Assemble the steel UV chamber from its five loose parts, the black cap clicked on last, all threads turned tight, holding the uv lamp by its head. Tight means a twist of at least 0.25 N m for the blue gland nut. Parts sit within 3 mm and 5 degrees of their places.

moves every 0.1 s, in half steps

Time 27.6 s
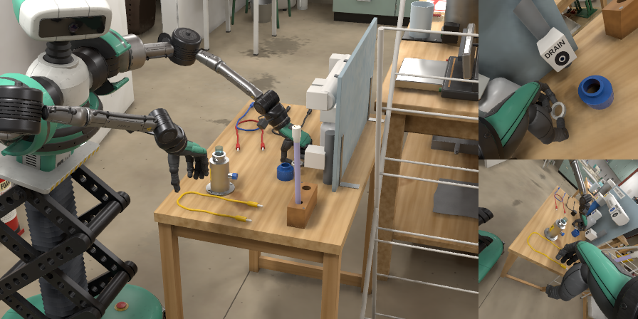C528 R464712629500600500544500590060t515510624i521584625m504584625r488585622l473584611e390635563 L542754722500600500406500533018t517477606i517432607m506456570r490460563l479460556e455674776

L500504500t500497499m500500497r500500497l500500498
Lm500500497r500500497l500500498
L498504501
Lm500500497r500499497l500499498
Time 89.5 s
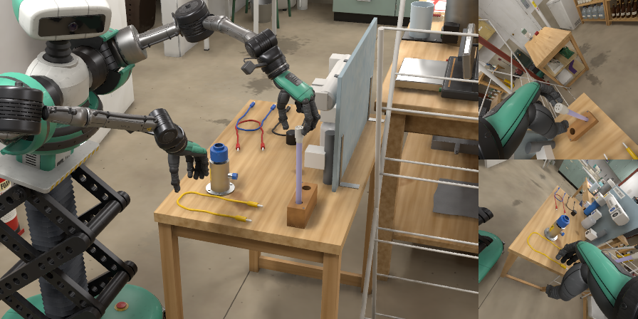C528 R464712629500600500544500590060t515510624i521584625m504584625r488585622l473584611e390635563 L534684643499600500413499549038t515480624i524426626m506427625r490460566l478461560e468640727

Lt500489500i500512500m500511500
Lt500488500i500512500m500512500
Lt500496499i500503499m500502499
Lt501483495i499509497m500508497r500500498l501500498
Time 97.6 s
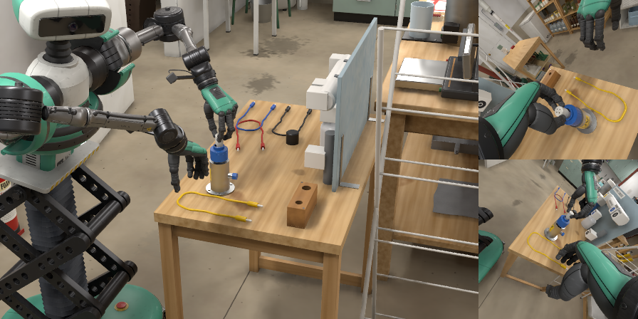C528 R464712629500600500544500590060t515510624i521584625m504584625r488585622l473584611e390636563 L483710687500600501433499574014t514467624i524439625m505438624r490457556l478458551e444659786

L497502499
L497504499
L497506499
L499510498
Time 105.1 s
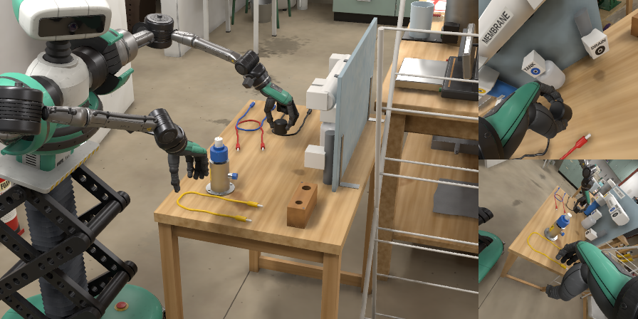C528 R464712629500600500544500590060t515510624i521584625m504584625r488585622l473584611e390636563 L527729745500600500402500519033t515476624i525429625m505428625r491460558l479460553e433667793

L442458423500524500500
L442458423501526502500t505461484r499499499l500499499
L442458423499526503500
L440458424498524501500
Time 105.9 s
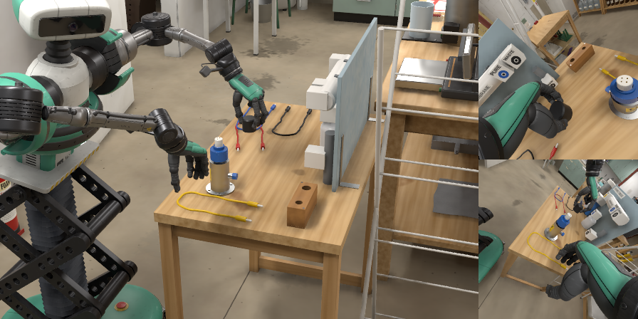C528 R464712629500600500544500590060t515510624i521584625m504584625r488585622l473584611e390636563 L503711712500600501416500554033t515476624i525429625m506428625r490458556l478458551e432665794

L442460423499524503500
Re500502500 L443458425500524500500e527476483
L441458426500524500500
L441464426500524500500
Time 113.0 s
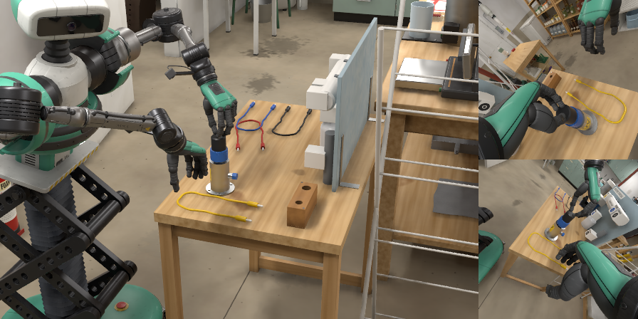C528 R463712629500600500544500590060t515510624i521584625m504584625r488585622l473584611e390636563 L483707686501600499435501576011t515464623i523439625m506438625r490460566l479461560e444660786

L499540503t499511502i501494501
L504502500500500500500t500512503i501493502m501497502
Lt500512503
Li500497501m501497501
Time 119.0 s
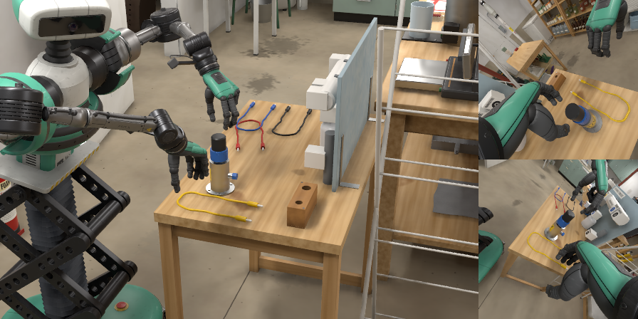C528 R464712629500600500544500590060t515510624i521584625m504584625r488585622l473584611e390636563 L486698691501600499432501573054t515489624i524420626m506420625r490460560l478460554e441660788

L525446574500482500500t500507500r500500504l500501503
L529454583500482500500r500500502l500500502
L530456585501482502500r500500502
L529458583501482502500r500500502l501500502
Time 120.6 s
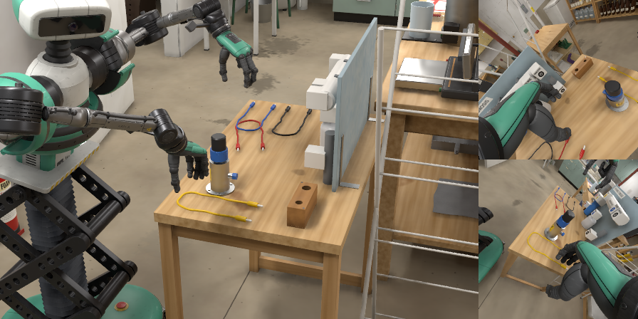C528 R464712629500600500544500590060t515510624i521584625m504584625r488585622l473584611e390636563 L496682721501600500417501556066t515494624i524413626m506413626r490460566l478460559e426664796

hold
hold
hold
hold
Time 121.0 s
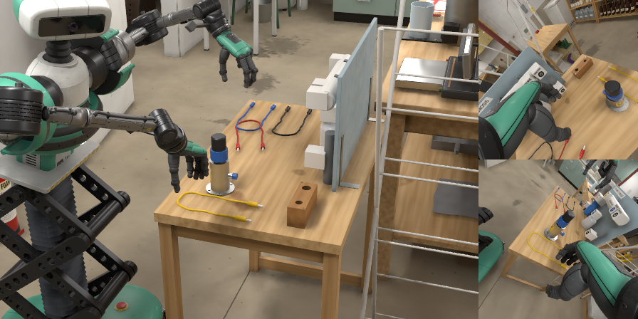C528 R464712629500600500544500590060t515510624i521584625m504584625r488585622l473584611e390636563 L496682721501600500417501556066t515494624i524413626m506413626r490460566l478460559e426664796

done
